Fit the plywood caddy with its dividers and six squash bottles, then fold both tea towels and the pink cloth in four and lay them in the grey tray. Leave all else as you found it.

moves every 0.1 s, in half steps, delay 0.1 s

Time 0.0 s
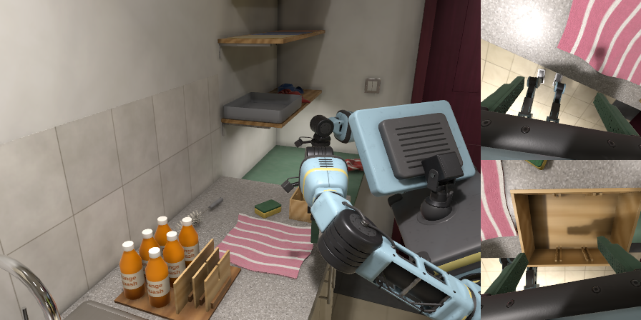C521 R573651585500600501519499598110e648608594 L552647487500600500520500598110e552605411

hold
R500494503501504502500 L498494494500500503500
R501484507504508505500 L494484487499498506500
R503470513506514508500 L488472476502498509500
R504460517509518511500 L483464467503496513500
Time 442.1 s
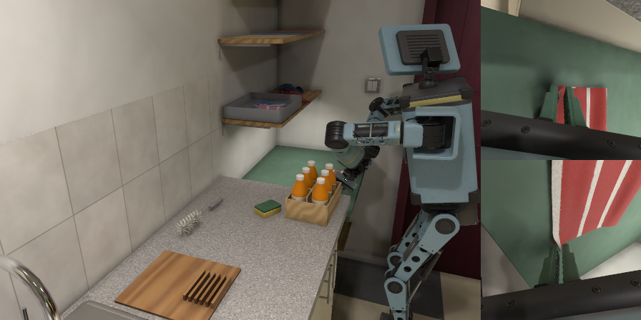C521 R653710748476577560410459515016e694627774 L607710657445582485425460553016e597617620

R512494496 L512494496
R515496493 L513496494
R519496492500500500505 L518496493499500498505
R522492489 L522492489
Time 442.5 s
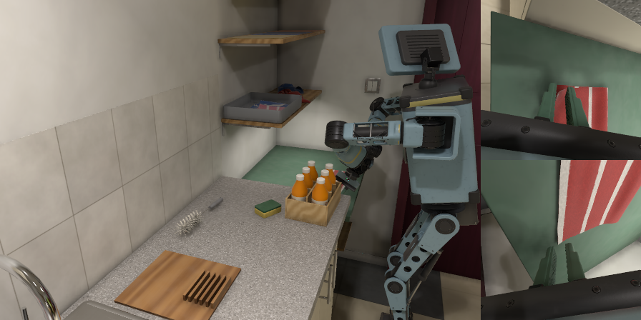C521 R657709746476577559410459515021e696627774 L610709656445582485425460553021e597617620

R524488491500502497505 L525486490497498497505
R522476489498504494500 L525476490498496494500
R519466492496504493500 L521466491498498494503
R508472491495498494500 L512458493499502493500
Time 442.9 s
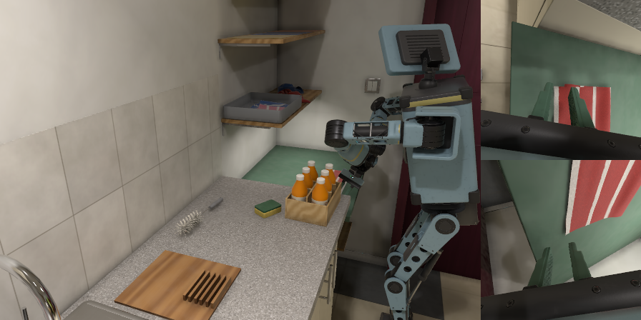C521 R661704744479578559409463517026e698626775 L615704653448584483423463553029e596614619

R494486489495494494504 L505454496501504492505
R481490487495490494500 L502438499502508490500
R476488483494486492504 L502422499504512489506
R475486482491482492500 L502410499506514488500
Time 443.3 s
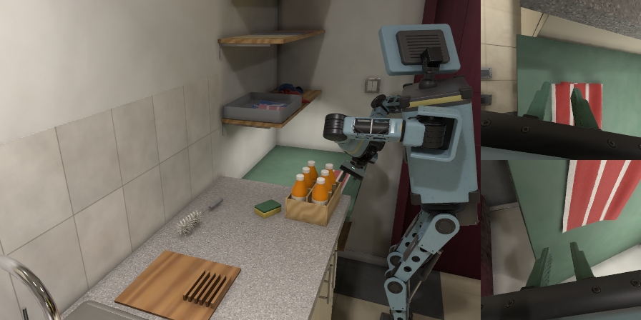C521 R658701741479582554406468512034e697623775 L616690653453587487424468557040e593604613

R475486482490480490500 L502404499506516488503
R477488485491480489500 L496406498501522492500
R478490489492482491500e493474501 L492412499493528495504e502426462
R482494494492480491500 L490414500490532498500e508428465
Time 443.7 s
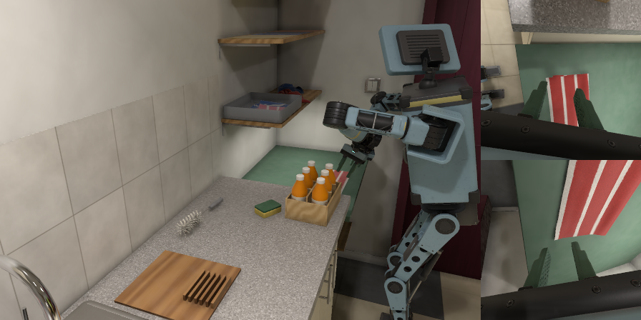C521 R653698738478586545403475500034e695618776 L615670652457590495433472569047e591588602

R486496496492480491504 L489416499490534500504e509436464
R490498498494480489500 L489418496490534500500e510442458
R489496499494480489500 L489418499490534500503e511448457
R489496499494480489500 L487416500492534499500e516448453
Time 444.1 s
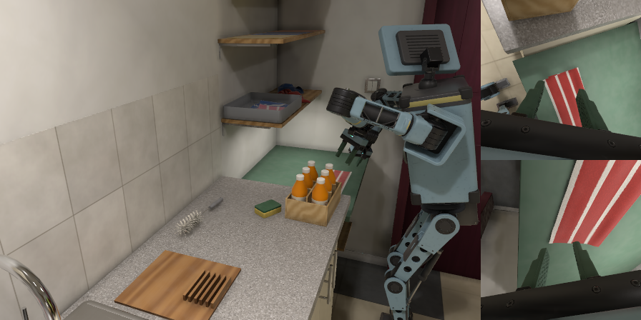C521 R651697737478590537403482486038e696614777 L613652652456590500453477585054e594575594

R490498500494480489500 L489420499490534498504
R490498500494480489500 L489418499489534499500
R490498498494480489503 L489418499490534500503
R490498498494480489500 L486422499491532502500
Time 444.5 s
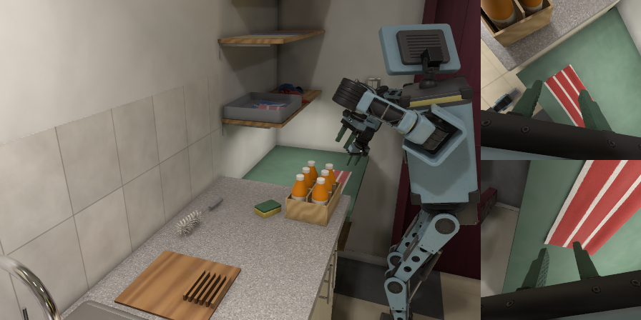C521 R649697737480593530405489473038e697611777 L610634652457590504476484596061e597567583

R490498498494480489500 L483430498493534504500
R490496500492480491500 L480440501497534505500
R490496500492482491500 L478448502499534508504
R492498499494482489500 L477452501500534510500e510492458
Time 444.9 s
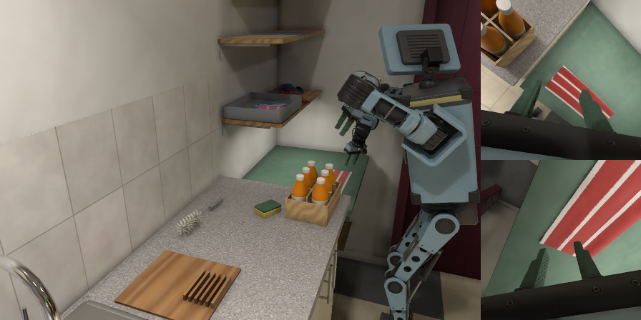C521 R647696737484596522409494459041e698608778 L606621652456589513502487599065e599564574

R492498499494480489500 L476454502500534510500
R493498498494478489503 L476454502499534508500
R494496499495478491500 L476452502500534510504
R497498500498480491500 L476454502500534510500
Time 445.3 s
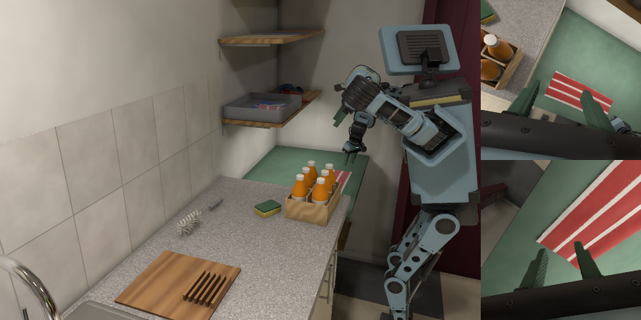C521 R645696737488598516416499445044e697606778 L601611652454586524528488595069e600564566

R500500500498480491500 L478454502500534510500
R500500500498478491500 L478454502500534510500
R500500503496478493500 L477454501500534510505
R500500503496478493500e496488498 L478454502499534508500
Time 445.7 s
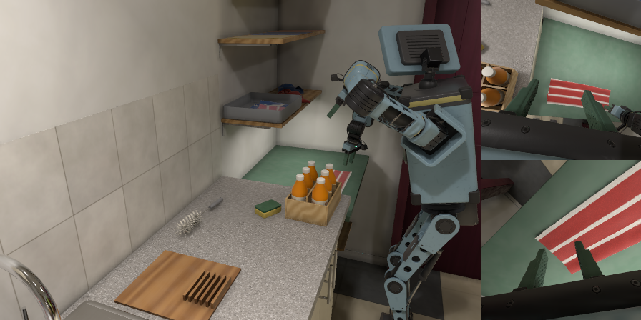C521 R645696737492599513426502433044e697605778 L596601653456582536552490585074e601567558

R501500502498478491500 L478454502501532507500
R500498500499478493500e500502500 L478454502502534509500e507506477
R500498500499478493500e507512502 L477454501500534510504
R501500502496478493500 L480454501500534510500
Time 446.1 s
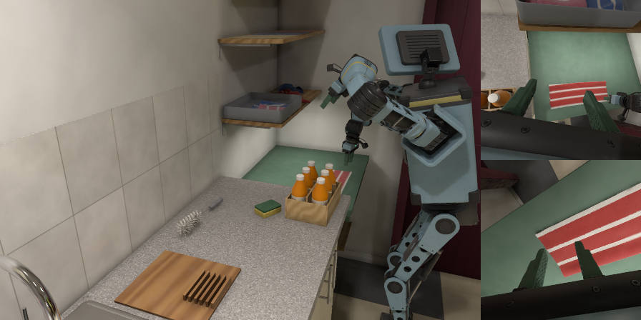C521 R645695737495599511438505421044e697605777 L591591653461579547572494569078e602568553

R501500502496478493500 L481456502500534510500
R501500502498482494500 L481460502500530510500
R500500500499484493500 L483464501501524507500
R500500500499488496500 L489476499501518504500
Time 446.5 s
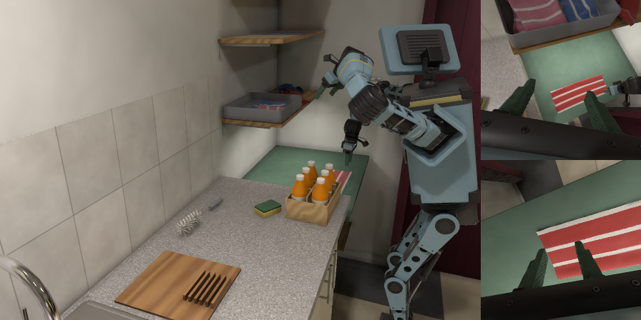C521 R645695737499600508451507413044e696605777 L588582654468577555586499551078e602570552

R500500500499492498500 L493484501500512503503
hold
hold
L500500500501500502500
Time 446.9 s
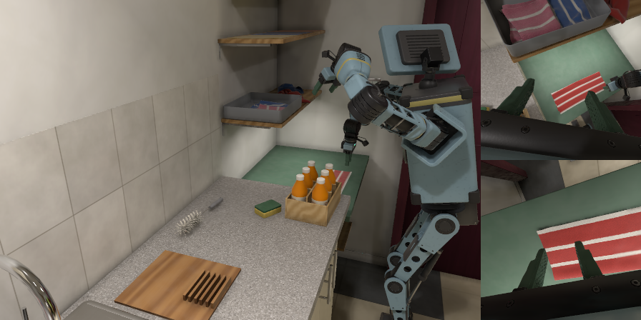C521 R645695737500600508454506411044e696604777 L587580654470577557588500547081e602570552

hold
L499500498500500500500
L500500500
hold
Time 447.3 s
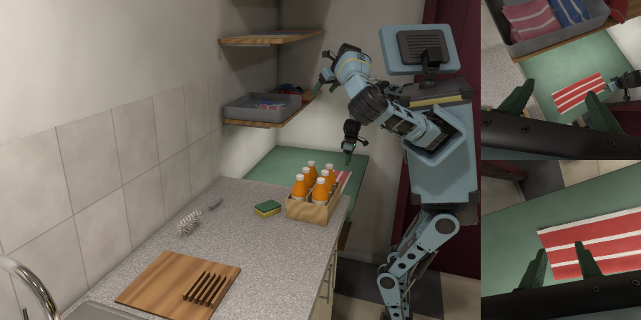C521 R645695737500600508454507412044e696604777 L587580654470577557589500546081e602570552

hold
hold
B501500500
B510502500
B524505499
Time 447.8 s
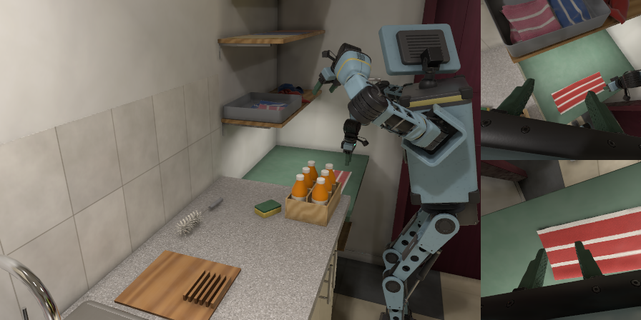C521 R644695737499600508454506412044e695605778 L586579654470576557589500546081e600570552

B537507499
R490504503500500497500 B540508499
R494502502 B533507500
B517504500
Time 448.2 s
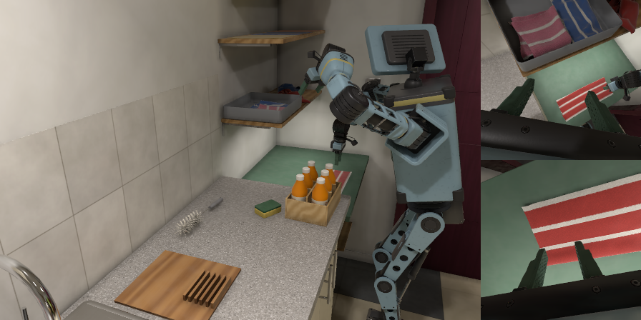C521 R627696742501600508454507412044e680604781 L568581658471577557589500546081e585570556

hold
hold
hold
hold
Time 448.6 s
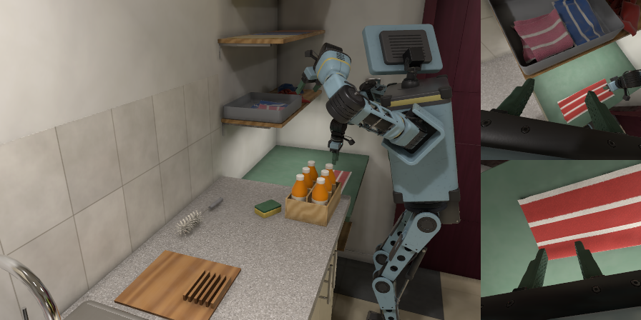C521 R629695741500600508454507412044e679604781 L571579658470576557589501546081e584570556

hold
hold
hold
hold
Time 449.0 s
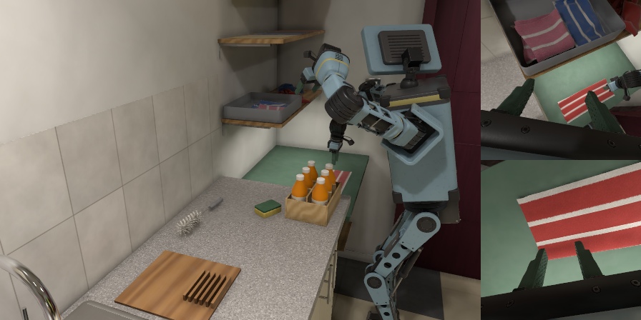C521 R628695741500600508454507412044e679604781 L569580658470577557589500546081e584570556

hold
R502506506497500500500
R510514512494500502500
R518522519491498502500
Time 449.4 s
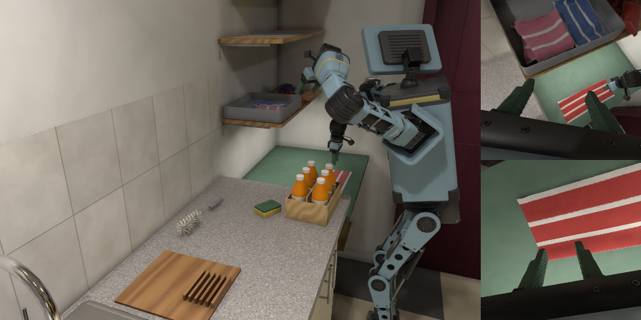C521 R629697743500600506454505412044e681605782 L569580658470577557589500546081e584570556

R520526525490498503500
R523530528488498504500
R524534529485498504500
R523536528485496504500e552528507
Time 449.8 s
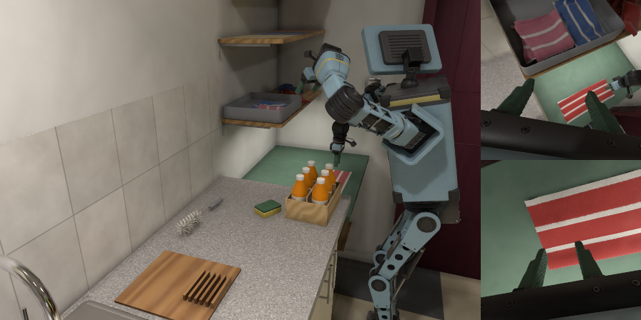C521 R634703748497600497455496411044e691608784 L569580658470577557589500546081e584570556

R520538525487498503500
R514538517
R508536509497500500500
R503528503
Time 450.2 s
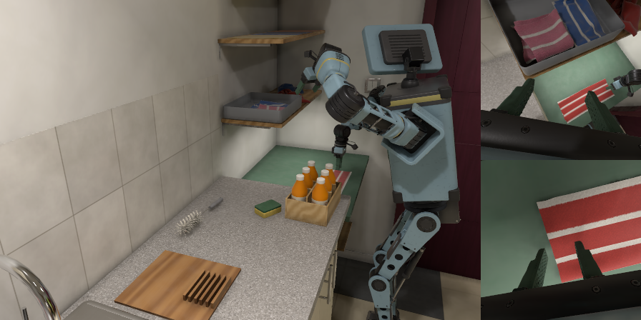C521 R637711752496599490456490411044e696613784 L569580658470577557589500546081e584570556

R500518500
R500510500
hold
hold
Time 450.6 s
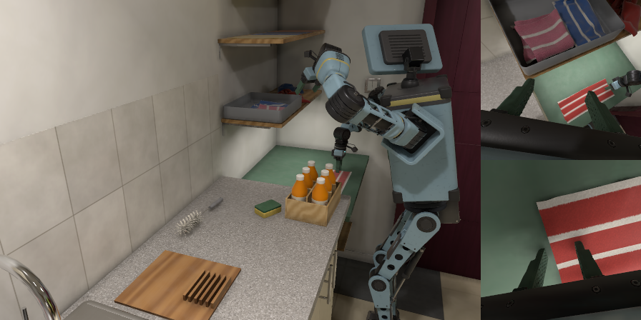C521 R637713752496599491456490411044e695614784 L569580658470576557589500546081e584570556

hold
R500504497498500501496
R499504496497500503491
R496504493494500502500
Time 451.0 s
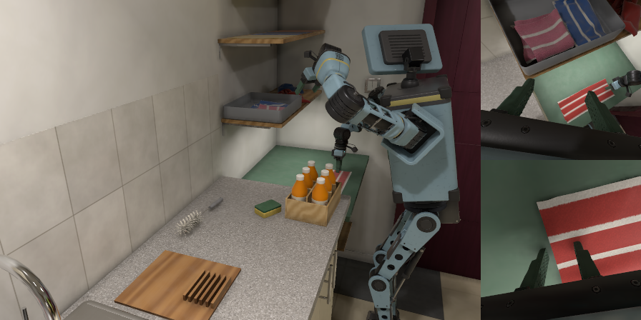C521 R637713752495599491456489411035e695614784 L569580658470577557589500546081e584570556

R497504490494500502495
R496504488494500502500
R496504488493498504494
R496504488491498505500
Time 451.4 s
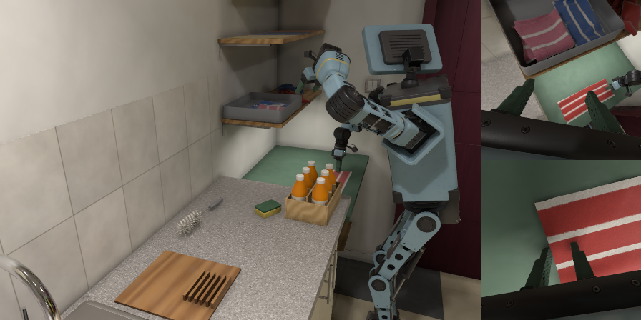C521 R636713751494599488456486411026e696614784 L569580658470577557589500546081e584570556

R497504490491500505494
R496504488491500505500
R494504489491500505494
R494504487487500506500
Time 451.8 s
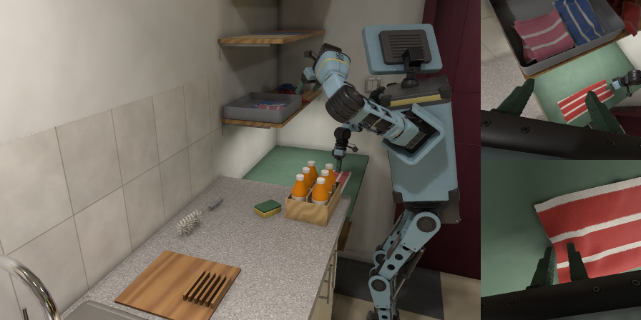C521 R636713750492598483457481412015e697615784 L569580658470577557589500546081e584570556

R495504491485500507492
R495504491488500504492
R495502491493500504500
hold
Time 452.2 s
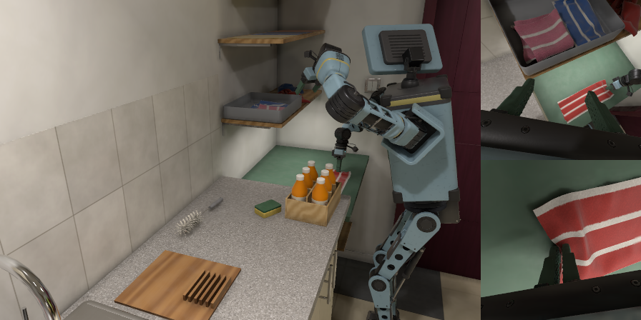C521 R635713749489596476458473413007e699615785 L569580658470577557589500546081e584570556

hold
hold
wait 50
R497498497500500500500
R496492495
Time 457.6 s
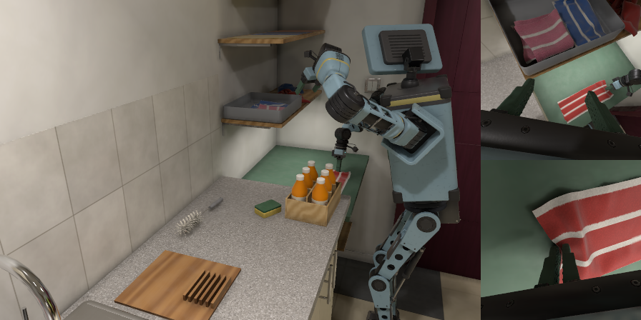C521 R635713748488596475458473414007e699615785 L569580658470577557589500546081e584570556

R495484494
R498480494503500500500
R496476493504500499495
R493472488505500496500
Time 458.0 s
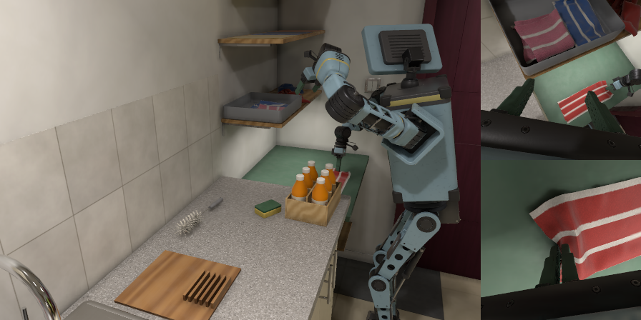C521 R634709747488597477458474413002e699614785 L569580658470576557589500546081e584570556

R490470485505500496500
R490470482507500496500
R493474482507500496500
R496480485506500498500
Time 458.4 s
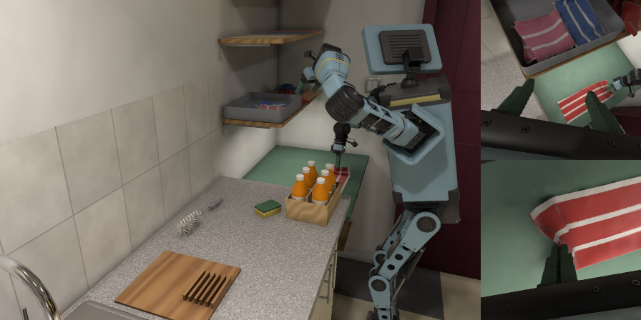C521 R632703743491598482457480412002e696612785 L569580658470577557589500546081e584570556

R496488493e487490500
hold
hold
hold
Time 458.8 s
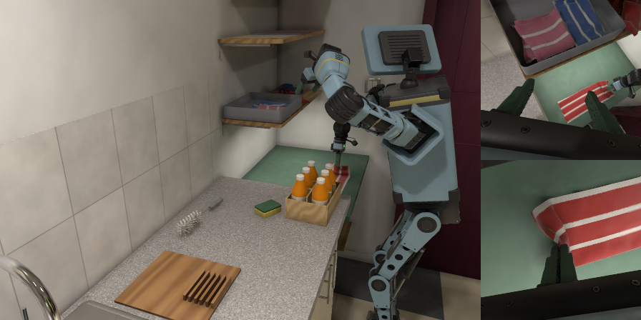C521 R632701742491598483457481412002e695610785 L569580658470577557589500546081e584570556

R500500500
hold
R499500498
hold
hold
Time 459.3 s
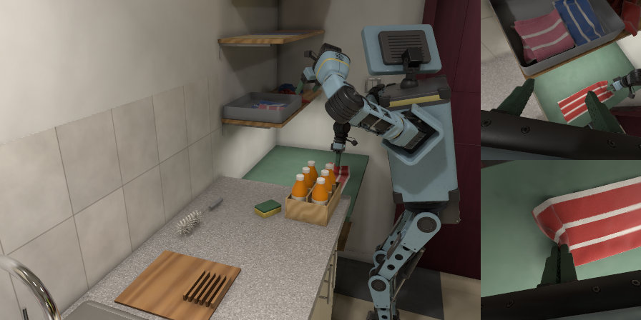C521 R632701742491598483457481412002e695610785 L569580658470577557589500546081e584570556

R502500499
hold
hold
hold
R496490493502500499500
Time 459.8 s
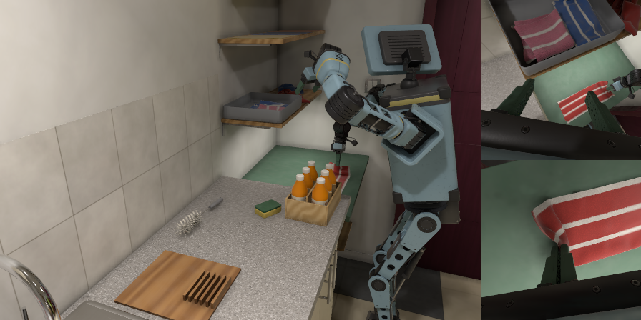C521 R632701742491598483457481412002e695610785 L569580658470577557589500546081e584570556

R493478485503500497500
R489470480504500499500
R488466476506500498500
R486464470505500496500
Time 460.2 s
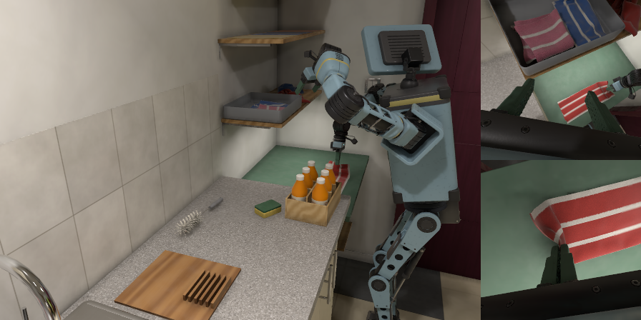C521 R630696739492599485457483412002e691608784 L569580658470577557589500546081e584570556

R483464467505500496500
R482466463507500496500
R480466457509500495500
R476466452509500495500
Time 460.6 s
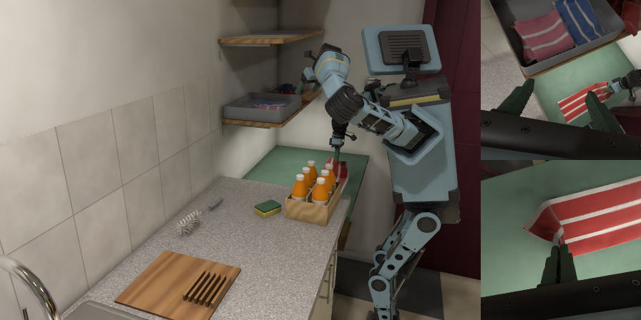C521 R627688731495599490456489411002e682605782 L569580658470577557589500546081e584570556

R475466448509500495500e432476473
R473468442509498495500e425476468
R471472439509500495500e420480459
R472484437509500495500e419488455
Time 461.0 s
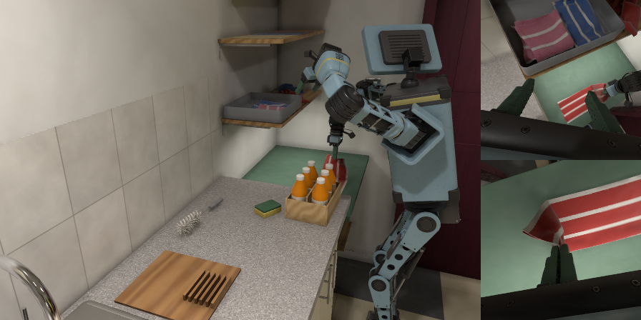C521 R621681720499600497456496410002e666601775 L569580658470577557589500546081e584570556

R469486437510500497500
R471498436511500494500
R471504436509500495500
R472510437509500495500
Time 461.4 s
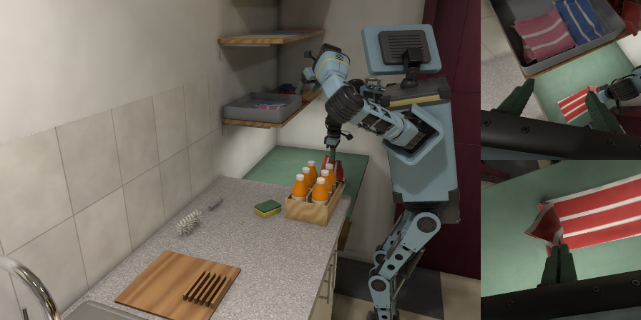C521 R614680706503600505456505410002e649600764 L569580658470577557589500546081e584570556

R472512440510500497500
R472512443510500497500
R474514446507500496500e451506434
R477518449507500496500
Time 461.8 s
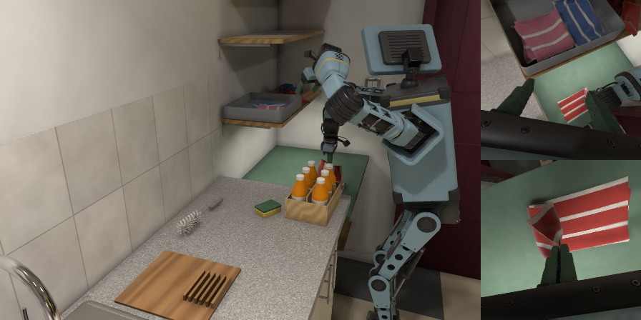C521 R608682694506599512456513411002e637602750 L569580658470577557589500546081e584570556

R479522452506500498500
R483526457506500498500
R482526463506500498500
R483526467506500498500
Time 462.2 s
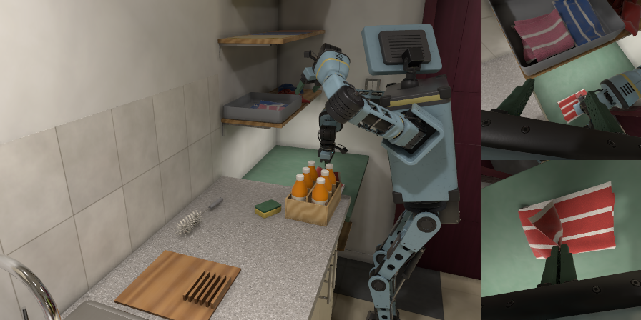C521 R604687684508598517457518412002e630606738 L569580658470577557589500546081e584570556

R486528470
R489524473504500499500
R491520479
R494512489
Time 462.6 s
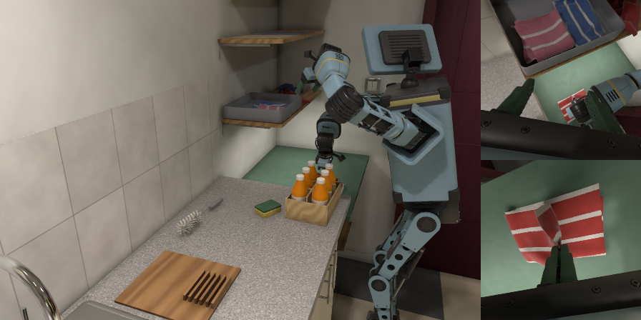C521 R601693678510598520457522412002e627610730 L569580658470577557589500546081e584570556

hold
hold
hold
R500500500502500499500
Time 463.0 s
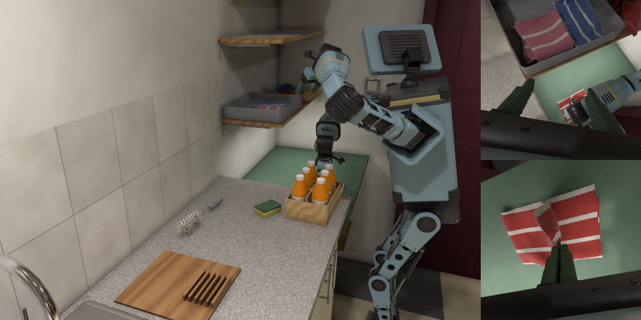C521 R600694677509598520457522412002e627611729 L569580658470577557589500546081e584570556

hold
R502500499
Re506526511
Re510548515
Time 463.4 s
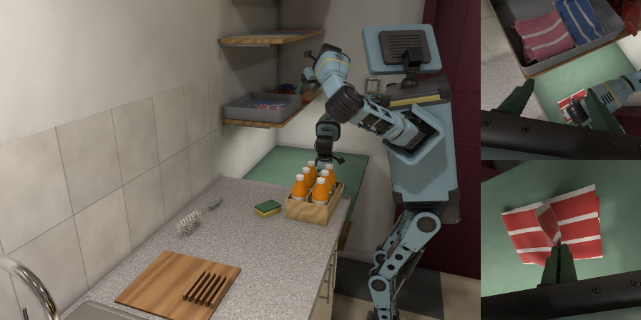C521 R600693677510597521457523413002e627613730 L569580658470577557589500546081e584570556

Re513554516
Re512548508
R495506494502500499500
R493514485503500497500
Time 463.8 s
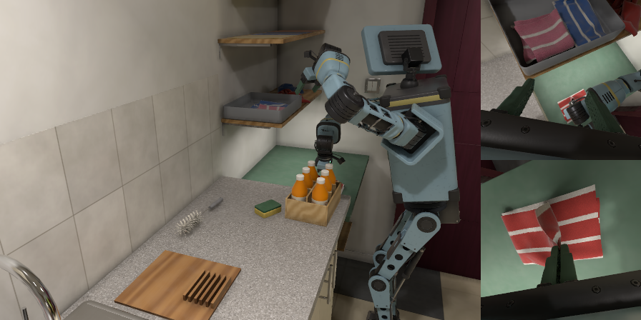C521 R600694677510597520457523413002e629623731 L569580658470576557589500546081e584570556

R489520478506500498500
R489526473509500498500
R487528472507500496500
R489530473509500495500
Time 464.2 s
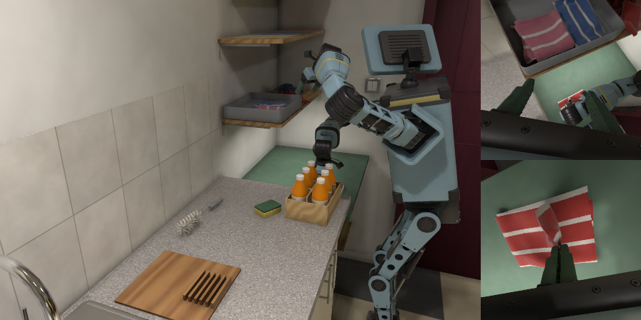C521 R598698672512596525458528414002e627626721 L569580658470577557589500546081e584570556

R490532475509500495500
R491532476509500498500
R492528481509500498500
R492526484507498496500
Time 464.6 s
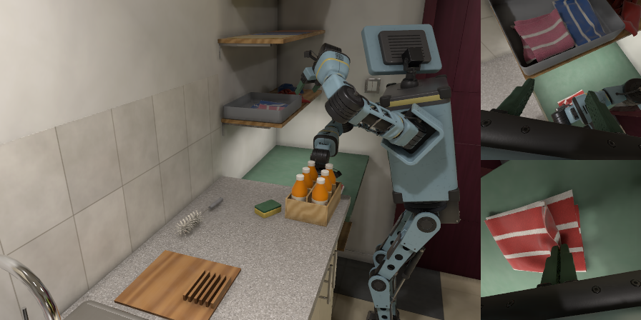C521 R595705667515594531458534416002e626630710 L569580658470577557589500546081e584570556

R494522487506498498500
R498518491506500498500e507520474
R499510496e506516485
hold
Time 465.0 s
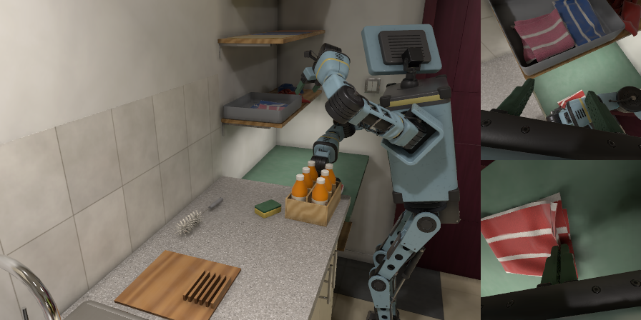C521 R594710665518592535460539417002e627634704 L569580658470577557589500546081e584570556

hold
hold
hold
R499500498497500503511
R496498495493500504514
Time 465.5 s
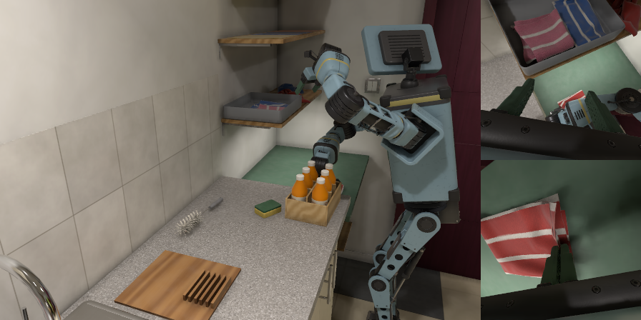C521 R594710664517592535460539417006e627633704 L569580658470577557589500546081e584570556

R495496491488500504500
R494498487487500506500
R493498485485500507500
R493498482484500508500
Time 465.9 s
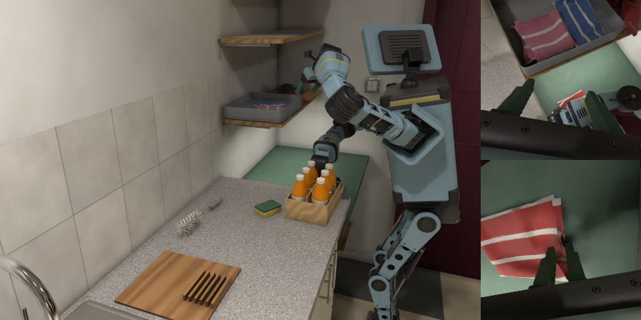C521 R593709662513595527458530414016e627633708 L569580658470577557589500546081e584570556

R492494484484500508500
R492488484484500508504
R494478487484500508500
R496466493485500507507
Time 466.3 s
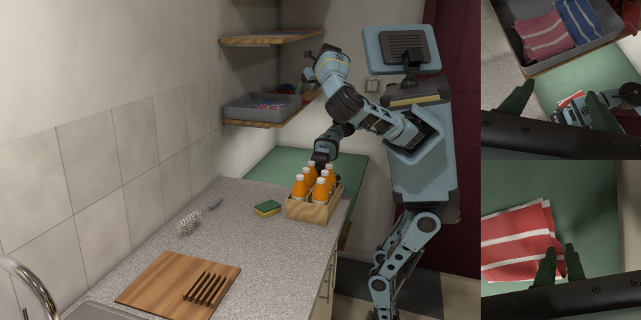C521 R592707658507599515457517411020e628633713 L569580658470577557589500546081e584570556

R499452498487500506500
R502442506490500503507
R508434519491500502500
R513432535493500504507e508464563
